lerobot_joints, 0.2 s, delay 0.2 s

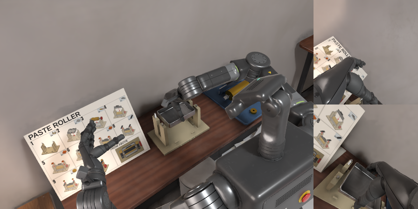R joints 105 12 -83 101 63 -95 83, 483 46 143, 1 -2 -100, 100 5 0, 96, tips 15 -11 123, 21 99 125, 4 100 126, -13 100 122, -28 93 108. L joints 36 37 54 129 87 -91 86, 355 367 360, 47 -88 6, -88 -47 -3, 96, tips 15 12 123, 21 -106 124, 4 -106 125, -13 -107 122, -28 -104 102. Torso joints 227. Base. Camera -253 456 1002, 66 -30 -69, -51 -85 -11
{"right_j1.pos": 105.0, "right_j2.pos": 12.2, "right_j3.pos": -82.6, "right_j4.pos": 101.3, "right_j5.pos": 63.1, "right_j6.pos": -95.1, "right_j7.pos": 83.2, "right_grip.pos": 100, "right_thumb_x.pos": 14.8, "right_thumb_y.pos": -11.3, "right_thumb_z.pos": 123.3, "right_index_x.pos": 20.7, "right_index_y.pos": 99.4, "right_index_z.pos": 124.7, "right_middle_x.pos": 3.7, "right_middle_y.pos": 99.9, "right_middle_z.pos": 125.6, "right_ring_x.pos": -12.5, "right_ring_y.pos": 99.9, "right_ring_z.pos": 121.7, "right_little_x.pos": -28.1, "right_little_y.pos": 93.4, "right_little_z.pos": 107.7, "left_j1.pos": 36.3, "left_j2.pos": 37.4, "left_j3.pos": 53.6, "left_j4.pos": 129.2, "left_j5.pos": 86.6, "left_j6.pos": -91.4, "left_j7.pos": 86.3, "left_grip.pos": 100, "left_thumb_x.pos": 15.0, "left_thumb_y.pos": 11.9, "left_thumb_z.pos": 123.1, "left_index_x.pos": 21.1, "left_index_y.pos": -105.6, "left_index_z.pos": 124.2, "left_middle_x.pos": 4.0, "left_middle_y.pos": -106.2, "left_middle_z.pos": 125.3, "left_ring_x.pos": -12.6, "left_ring_y.pos": -106.9, "left_ring_z.pos": 121.5, "left_little_x.pos": -28.2, "left_little_y.pos": -104.4, "left_little_z.pos": 102.2, "t1.pos": 227.3, "forward.pos": 0.0, "left.pos": 0.0, "turn_left.pos": 0.0}

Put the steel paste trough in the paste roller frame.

{"right_j1.pos": 99.2, "right_j2.pos": 12.7, "right_j3.pos": -88.5, "right_j4.pos": 103.7, "right_j5.pos": 56.4, "right_j6.pos": -90.8, "right_j7.pos": 87.4, "right_grip.pos": 84, "right_thumb_x.pos": 14.3, "right_thumb_y.pos": 26.8, "right_thumb_z.pos": 127.4, "right_index_x.pos": 20.2, "right_index_y.pos": 76.4, "right_index_z.pos": 126.2, "right_middle_x.pos": 3.9, "right_middle_y.pos": 89.9, "right_middle_z.pos": 125.8, "right_ring_x.pos": -12.6, "right_ring_y.pos": 94.3, "right_ring_z.pos": 122.3, "right_little_x.pos": -28.1, "right_little_y.pos": 93.4, "right_little_z.pos": 107.8, "left_j1.pos": 36.1, "left_j2.pos": 37.1, "left_j3.pos": 53.8, "left_j4.pos": 129.3, "left_j5.pos": 86.6, "left_j6.pos": -91.4, "left_j7.pos": 86.0, "left_grip.pos": 100, "left_thumb_x.pos": 15.0, "left_thumb_y.pos": 11.9, "left_thumb_z.pos": 123.1, "left_index_x.pos": 21.1, "left_index_y.pos": -105.6, "left_index_z.pos": 124.2, "left_middle_x.pos": 4.0, "left_middle_y.pos": -106.2, "left_middle_z.pos": 125.3, "left_ring_x.pos": -12.6, "left_ring_y.pos": -106.9, "left_ring_z.pos": 121.5, "left_little_x.pos": -28.2, "left_little_y.pos": -104.3, "left_little_z.pos": 102.2, "t1.pos": 228.7, "forward.pos": -0.2, "left.pos": 0.0, "turn_left.pos": 0.0}
